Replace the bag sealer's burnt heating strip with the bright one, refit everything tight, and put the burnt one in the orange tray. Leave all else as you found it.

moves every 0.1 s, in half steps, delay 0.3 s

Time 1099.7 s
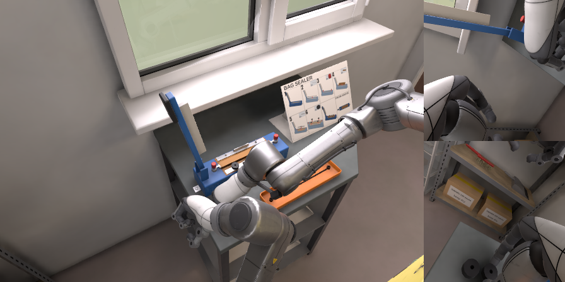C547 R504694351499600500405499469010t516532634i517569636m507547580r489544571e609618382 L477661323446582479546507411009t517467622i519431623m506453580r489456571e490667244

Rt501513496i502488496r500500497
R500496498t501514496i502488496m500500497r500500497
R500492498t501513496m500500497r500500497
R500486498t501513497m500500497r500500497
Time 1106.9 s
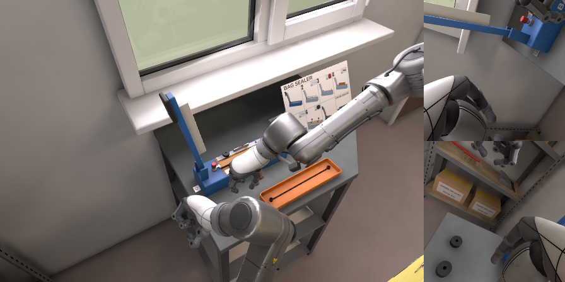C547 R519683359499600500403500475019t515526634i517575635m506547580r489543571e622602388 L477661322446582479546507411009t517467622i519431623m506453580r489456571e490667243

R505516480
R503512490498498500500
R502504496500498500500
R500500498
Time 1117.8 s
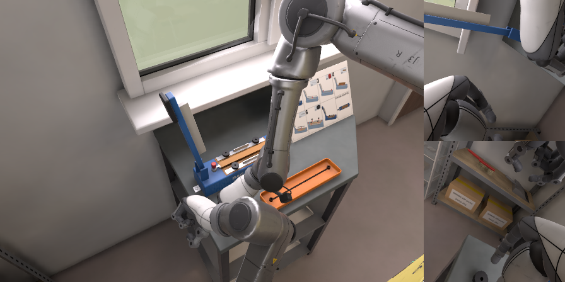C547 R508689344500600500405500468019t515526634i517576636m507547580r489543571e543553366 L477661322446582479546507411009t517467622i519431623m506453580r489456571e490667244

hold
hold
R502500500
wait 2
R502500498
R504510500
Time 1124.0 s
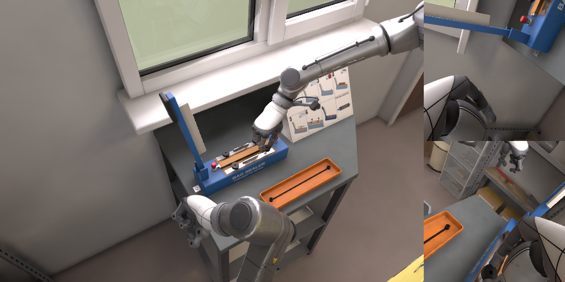C547 R537674400499600500421499438009t516532634i517566635m507549567r489547560e621572394 L477661323446582478546507411009t517467622i519431623m506453580r489456571e490667244

R500506498t501514496
R500510498t501514496
R500512498t501514496
R500512498t501514496
R500512498t501514496
R500506498500510500500t501514496
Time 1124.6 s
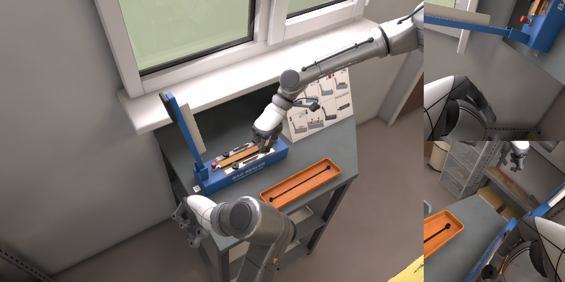C547 R537676400499600500421499438009t516532634i517566635m507549567r489547560e621574394 L477661323446582478546507411009t517467622i519431623m506453580r489456571e490667244

R500502498500528500500t501514496
R502498498500542500500t501514496e502462502
R502498498500548500500t501514496
R500498496500548500500t501514496
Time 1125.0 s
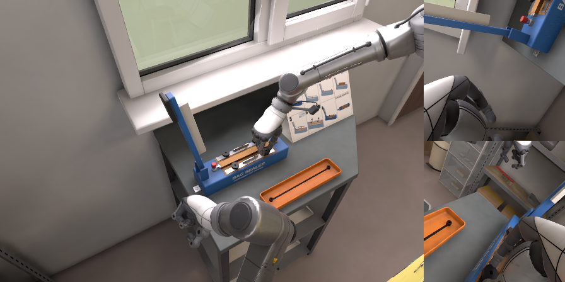C547 R537678400500600499416499446009t516532634i517567635m507549567r489547560e622574394 L477661323446582478546507411009t517467622i519431623m506453580r489456571e490667244

R498498494500548500500t501513496
R498498494500548500500t501514496
R500498496502548500500t501514496
R502496498502538498500t501515496i502488497
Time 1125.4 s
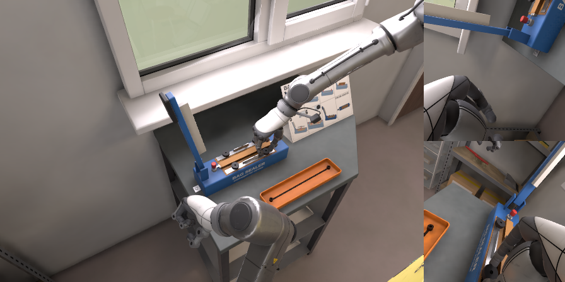C547 R537678400499600499403499477009t516532634i517566635m507549567r489547560e615560394 L477661323446581478546507411009t517467622i519431623m506453580r489456571e490667243

R502496498502520498500t501515496
R502498498t501514496
Rt501514496
Rt501513496i502486495
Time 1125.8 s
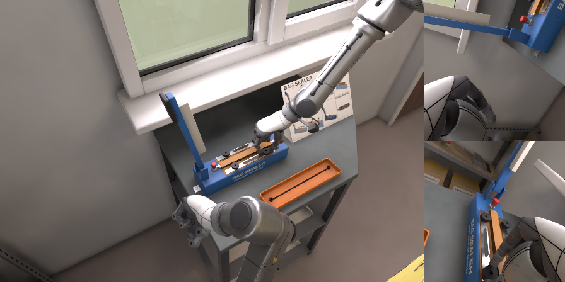C547 R537678400499600499400499502009t516532634i517566635m507549567r489547560e596547391 L477661323446582478546507411009t517467622i519431623m506453580r489456571e490667243

Rt500507498i500493498
Rt500499500i500499500
Ri500501500
hold
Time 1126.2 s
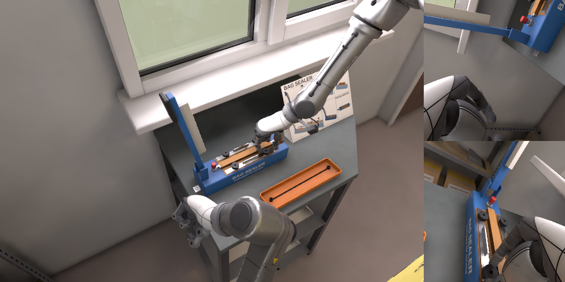C547 R537678400499600500400499503009t516533634i517567636m507549567r489547560e595547391 L477661323446582479546507411009t517467622i519431623m506453580r489456571e490667243

Rt500499500i500501500
Ri500501500
Rt499495500i500505500m500500501
Rt499494500i500507499m500500502r500498505
Rt499496500i499505499m500499506
Rt500499500i499502500m500500506r500499506
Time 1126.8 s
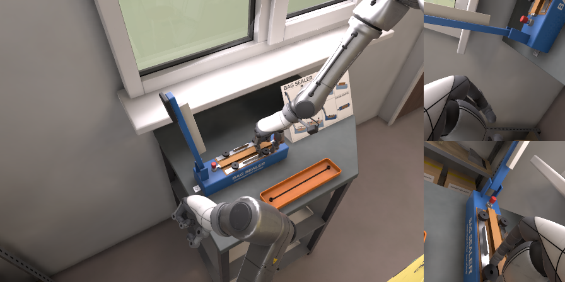C547 R537678400499600500400499503016t515528634i517572636m507549568r489547560e595547391 L477661323446582478546507411009t517467622i519431623m506453580r489456571e490667243

R500492498m500500506r500499506
R500480498m500500504r500499505
R500474496r500499504
R500474496m499500502r500499502
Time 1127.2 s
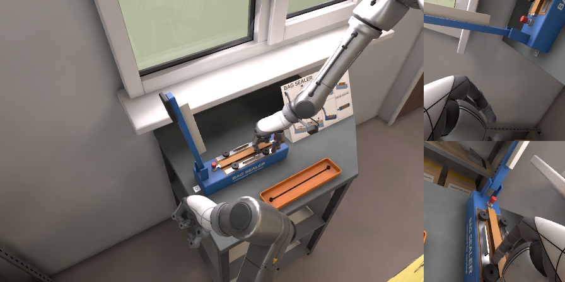C547 R537677400499600500400499503020t515526634i516576636m507548575r489545569e595547391 L477661323446582478546507411009t517467622i519431623m506453580r489456571e490667243

R500482498m499500502
hold
Rm500500502
hold
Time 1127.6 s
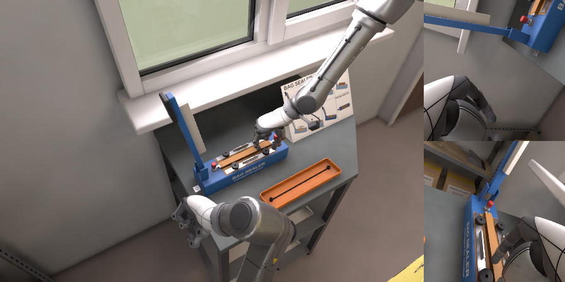C547 R537673400499600500400499503020t515526634i516576636m507548577r489543571e596543390 L477661322446582479546507411009t517467622i519431623m506453580r489456571e490667243

Rm500500502
Rt500499500i500501500
Rt498492502i501510502m500499511r500499505
Rt496479502i502523502m498514537r499501526
Rt495470500i505527500m499538550r498529553
Rt496473497i506524497m499560539r498559552
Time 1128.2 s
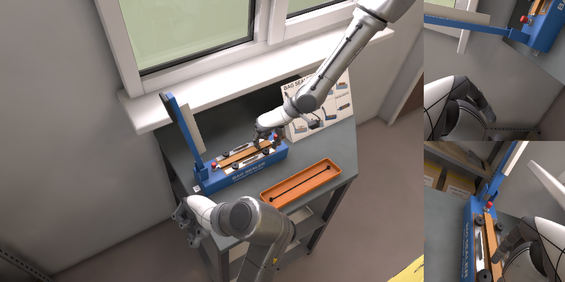C547 R537673400499600500400499503028t514521635i517583637m507546587r489542575e596543390 L477661323446582479546507411009t517467622i519431623m506453580r489456571e490667243

Ri506514497m502550517r500558530
Rm502525502r501540506
Rm501510500r501519498
hold
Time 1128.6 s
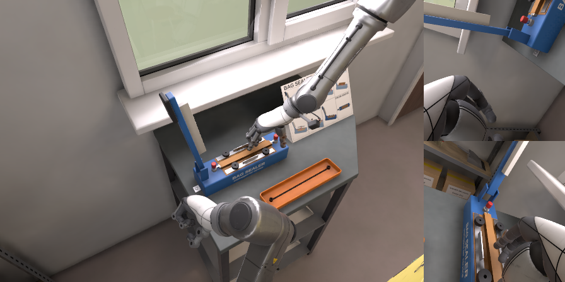C547 R537673400499600500400499503099t509492633i523611635m505603636r487594633e596543390 L477661323446582479546507411009t517467622i519431623m506453580r489456571e490667243

R500496496500504500500t501504500i500498500m500499500r500500499
R500492494500512500500t500506502i500499500m500497500e486492495
R499488488498524500500t500510502i500498500m500496500e465482488
R499486480498536502500t500501500i501503499m500499500e447476482
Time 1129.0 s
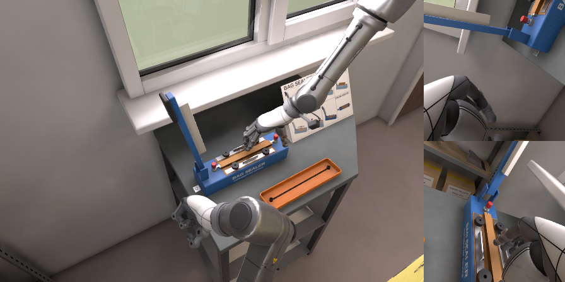C547 R537673400499600499400499505101t509492633i524608636m507610635r488611631e595542390 L477661323446582478546507411009t517467622i519431623m506453580r489456571e490667243

R496488472496548502500t500501500i501505499m500499500e436476478
R498494470494550504500t499505500i500502499m500498500e451490483
R501498480494534504500t500497500i500503499m500501500e473500492
Ri500501499m500501500e492504499
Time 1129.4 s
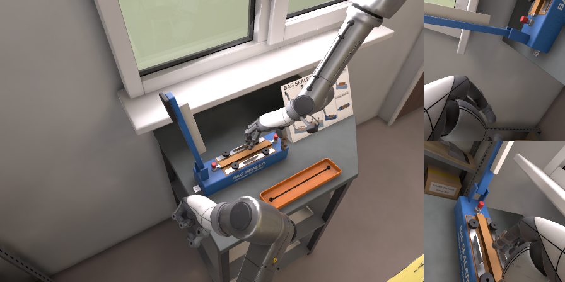C547 R537671396497600497406498533095t510496634i525608636m507608635r488609631e587538386 L477661322446582478546507411009t517467622i519431623m506453580r489456571e490667244

hold
hold
hold
R500494498500492500500
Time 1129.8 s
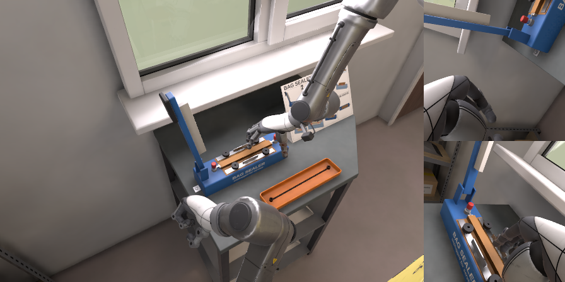C547 R537671394495600496410497543099t509494634i525609635m507609635r488609631e584537385 L477661323446582479546507411009t517467622i519431623m506453580r489456571e490667244

R500490498500482500500
R500482498500468500500
R500476498500456500500
R500472498500446500500
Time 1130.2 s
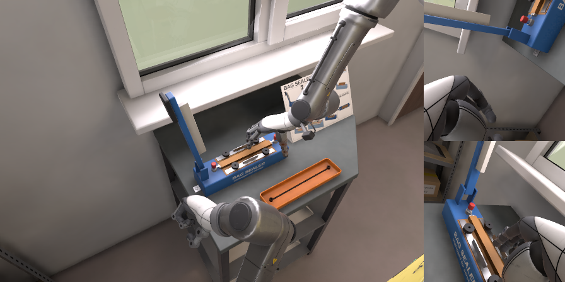C547 R537670394496600495406497534099t509493634i525609635m507609635r488609631e586537386 L477661322446582479546507411009t517467622i519431623m506453580r489456571e490667244

R500470496500440500500
R502470498500442502500
R502472502500448502500e640582520
R504476506500460502500
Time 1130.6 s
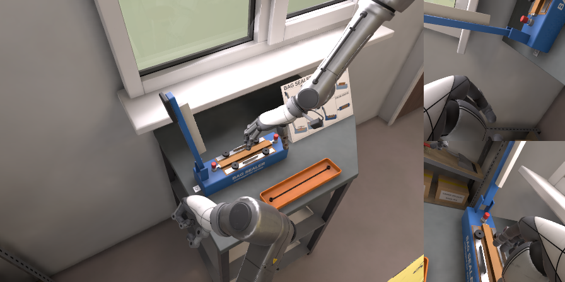C547 R536665394498600494400498501099t509493634i525609635m507609635r488609631e602538389 L477661322446582479546507411009t517467622i519431623m506453580r489456571e490667244

R502482502500472500500
R500492498498480500500
R498498496498486502500
R500500496498492502500
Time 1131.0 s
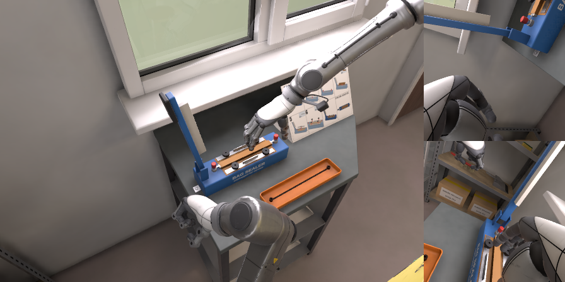C547 R537660395500600494405498469099t509493634i525609635m507609635r488609631e623551392 L477661323446582478546507411009t517467622i519431623m506453580r489456571e490667244

R500500496500494500500
hold
hold
hold
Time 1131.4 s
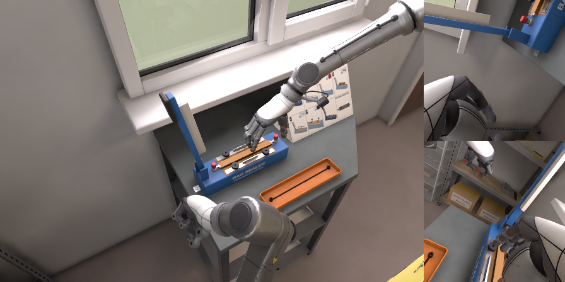C547 R537661394500600493407497463099t509493634i525609635m507609635r488609631e625556392 L477661323446582479546507411009t517467622i519431623m506453580r489456571e490667244

Re506518502
Re524540500
Re540556497
Re544570495
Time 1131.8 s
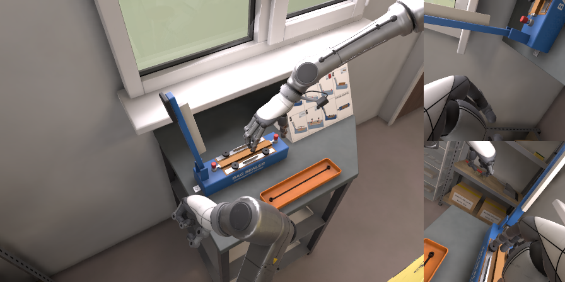C547 R537661394500600493407497463099t509493634i525609635m507609635r488609631e626557392 L477661323446582479546507411009t517467622i519431623m506453580r489456571e490667244

Re540574493 Le498500504
R500500496e535576489
Re529578488 Le500498502
Re523582486
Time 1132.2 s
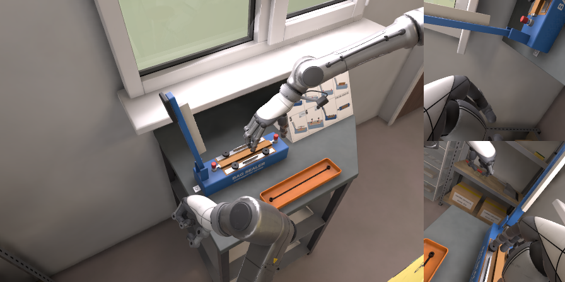C547 R537661394500600493407498463099t509493634i525609635m507609635r488609631e634570391 L477661323446582478546507411009t517467622i519431623m506453580r489456571e490667244

Re521588482
Re517586479
Re512590475
Re502592474
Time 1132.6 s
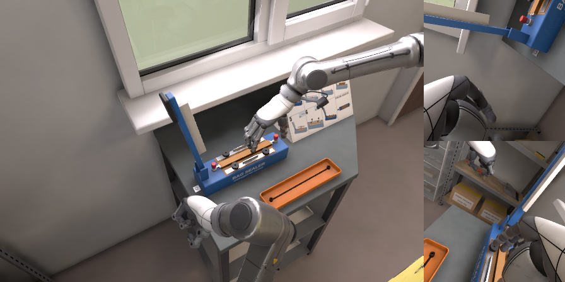C547 R537661394500600493407497463099t509493634i525609635m507609635r488609631e640586388 L477661323446582479546507411009t517467622i519431623m506453580r489456571e490667244

Re498576476
hold
R498498498
hold
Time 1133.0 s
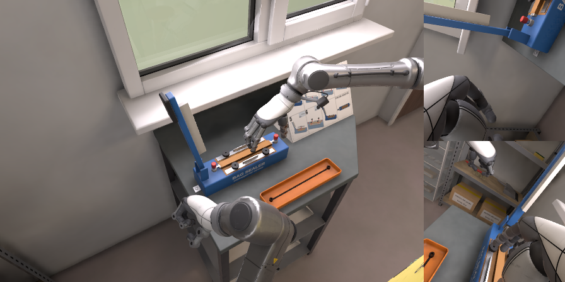C547 R537661394500600493407497463099t509493634i525609635m507609635r488609631e642604383 L477661323446582479546507411009t517467622i519431623m506453580r489456571e490667244

hold
R500494496500506500500
R500494494500514500500
R499498490500528500500
R499504486500542500500
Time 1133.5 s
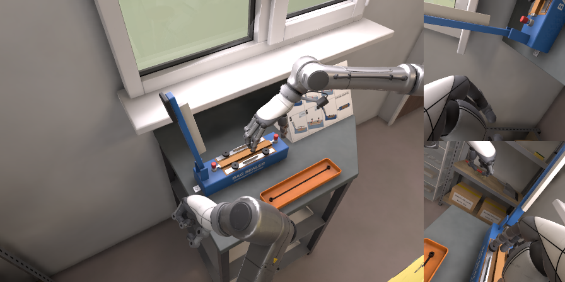C547 R537661394500600493407497463099t509493634i525609635m507609635r488609631e642605383 L477661323446582478546507411009t517467622i519431623m506453580r489456571e490667244

R501512482500554498500
R498516478500562500500e524554464
R498518476500566500500e517572457
R498520478498566500500e505582452
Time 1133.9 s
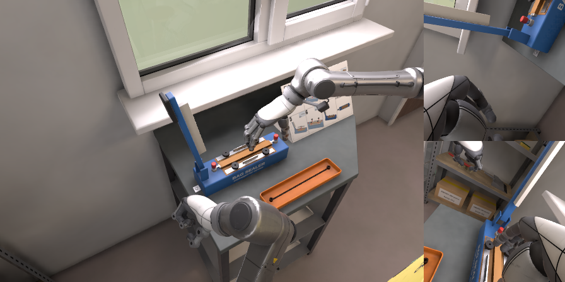C547 R537661393499600493401498487099t509493634i525609635m507609635r488609631e647607379 L477661323446582478546507411009t517467622i519431623m506453580r489456571e490667244

R496522478498566500500
R497522480500566500500
R499522480502566498500
R499522482500562498500
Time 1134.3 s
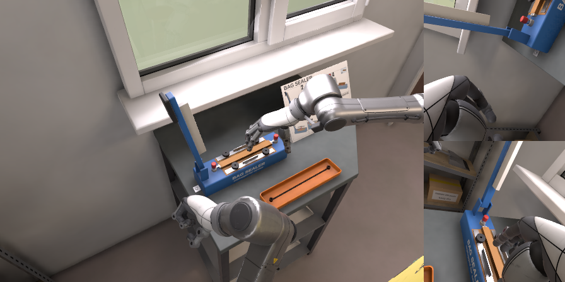C547 R537665389496600493406498533099t509493634i525609635m507609635r488609631e649623370 L477661323446582478546507411009t517467622i519431623m506453580r489456571e490667244

R497518486500554498500
R499516488500544498500
R499512492500532498500
R500510494500524498500
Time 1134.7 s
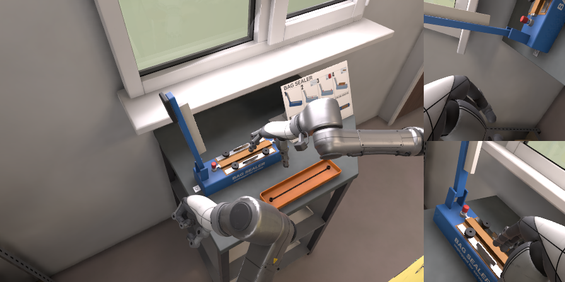C547 R536670385493600494434499575099t509493634i525609635m507609635r488609631e643639360 L477661323446582478546507411009t517467622i519431623m506453580r489456571e490667244

R500506496502516498500
R500504496502510498500
R500502496500508498500
R500502498500506500500
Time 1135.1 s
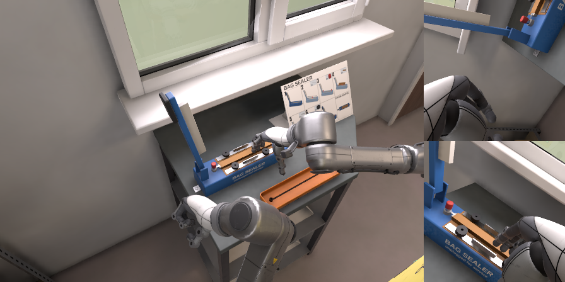C547 R536672384492600495448500586099t509493634i525609635m507609635r488609631e638645355 L477661323446582478546507411009t517467622i519431623m506453580r489456571e490667244

R500500498
hold
hold
R500520498
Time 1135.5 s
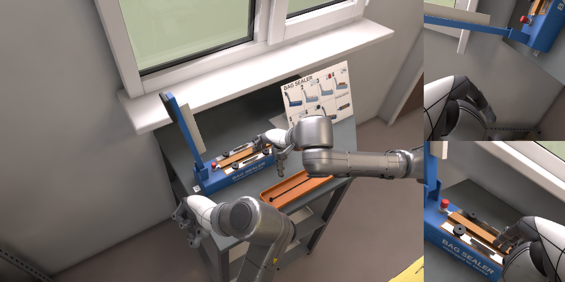C547 R536673384492600496453500588099t509493634i525609635m507609635r488609631e637646354 L477661323446582479546507411009t517467622i519431623m506453580r489456571e490667244

R502538500e507506491
R516530505
R533520514r500501501
R540516521
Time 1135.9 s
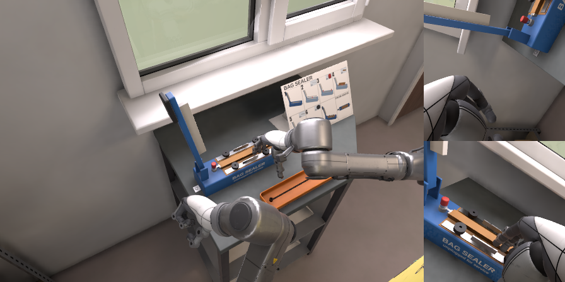C547 R536676385492600497453499588099t509493634i525609635m507609635r489609631e638647353 L477661322446582479546507411009t517467622i519431623m506453580r489456571e490667244

R544516523r497499502
R548514523492502499500m497496501r497498501
R545506519r499499500
R528488506i496493502m497489502
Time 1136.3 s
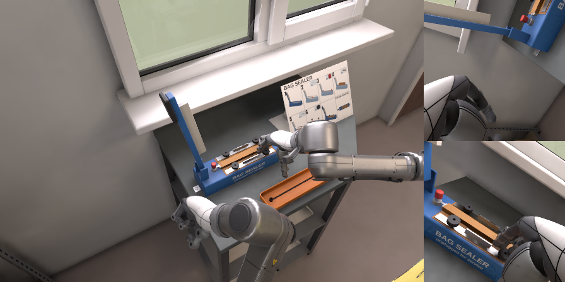C547 R542677388492600499452497587103t509493634i525609635m511617633r489610631e645645352 L477661322446582479546507411009t517467622i519431623m506453580r489456571e490667244

R499470490i496488504m498497501r501500500
R452472469i498488504m500501500e447508520
R421490457
R438514468i500501500
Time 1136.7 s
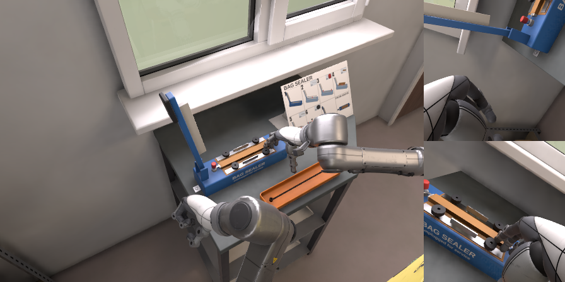C547 R546675389492600496452500588098t509493634i524608636m506607636r489609632e649642353 L477661323446581479546507411009t517467622i519431623m506453580r489456571e490667244

R477530488i501503499
R514524503
R535522512r500501500
R542518521
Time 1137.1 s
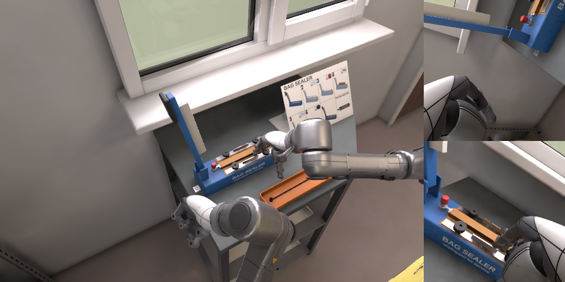C547 R536676385492600497453499588098t509494634i524607636m507609636r489609631e638646353 L477661322446582479546507411009t517467622i519431623m506453580r489456571e490667244

R544516525r497498501
R550514525m497496501r497497501e542478503
R547506519m496490502e538478503
R530488506m496489502e519484507
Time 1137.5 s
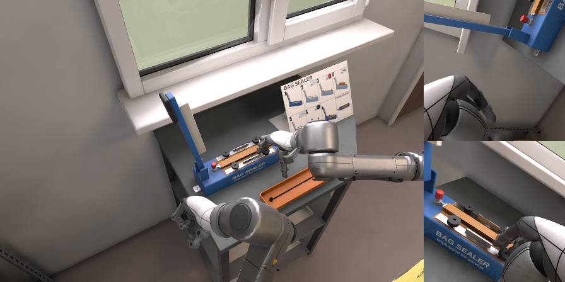C547 R542677388491600498451497587103t509493634i525609636m511617634r489610631e645644352 L477661322446582478546507411009t517467622i519431623m506453580r489456571e490667244

R501470492i496489503m498496500r501500500e491492513
R456474469i497488503m499501500e449512516
R423492457i499495501e418528510
R438514468i500501500
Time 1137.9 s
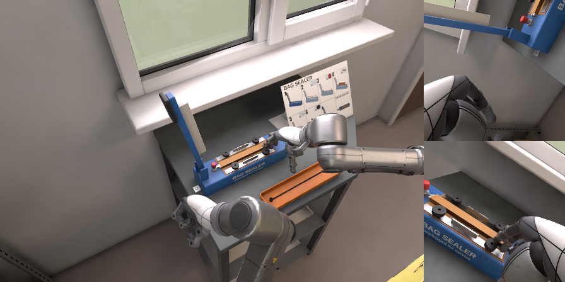C547 R547676390492600496452500588099t509494634i525611635m506606636r488609631e649641354 L477661323446581479546507411009t517467622i519431623m506453580r489456571e490667244

R477528488
R516524505i501502500
R535520512r500501501
R544518521m500501500
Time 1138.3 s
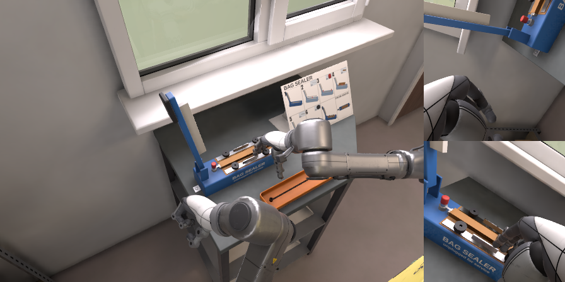C547 R536676385492600497453499588098t509493634i524608636m506608636r489608631e638646354 L477661323446582479546507411009t517467622i519431623m506453580r489456571e490667244

R546516525
R550514525m497496501r497498501
R547508519m496490502
R528488506m497489501e519482511
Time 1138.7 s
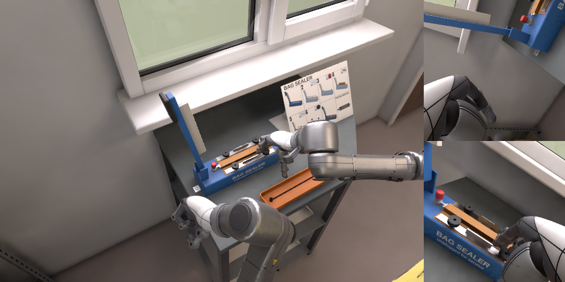C547 R543678389491600498451498587104t509493634i526611635m510617634r489610632e645644353 L477661322446582478546507411009t517467622i519431623m506453580r489456571e490667244

R501470492i495490503m499497501e491488519
R456474471i497489503m500501500e449510518
R423492457e418528510
R437516466i501500500
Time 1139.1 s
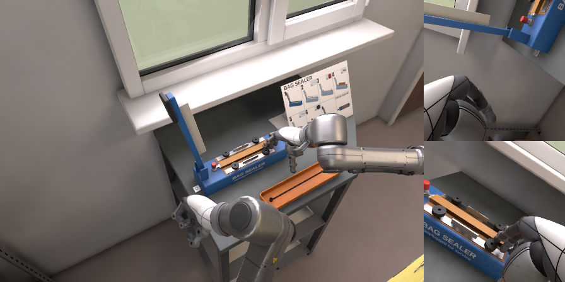C547 R547676390492600496452500588099t509494634i525611635m506606635r488609632e649641354 L477661323446581479546507411009t517467622i519431623m506453580r489456571e490667244

R477530488m500501500
R516524505i501502500
R535520514r501501500
R544518523r499499501
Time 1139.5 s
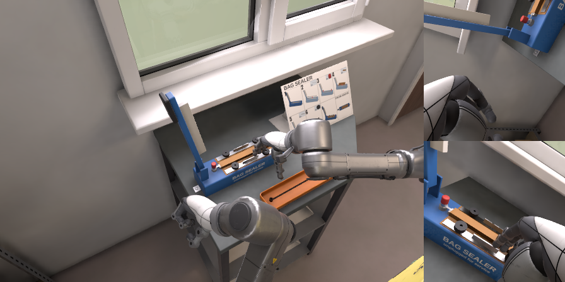C547 R536676385492600497453499588098t509494634i525607636m506608635r488609631e638646354 L477661322446582479546507411009t517467622i519431623m506453580r489456571e490667244

R546516525i500499500
R550514523m497496501r497498501
R547508519m496490502r499499500
R531488508i497495501m496489502e519480509
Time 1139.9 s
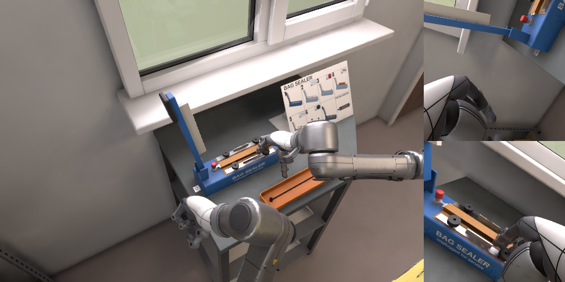C547 R542678388491600498451497587103t509493634i525609636m511617634r489610631e645644353 L477661322446582478546507411009t517467622i519431623m506453580r489456571e490667244

R501470492i495489503m498496500e493488517
R456474469i496488503m500501500e449510518
R423490457i499496501e419528512
R438496468i501501500m501502500
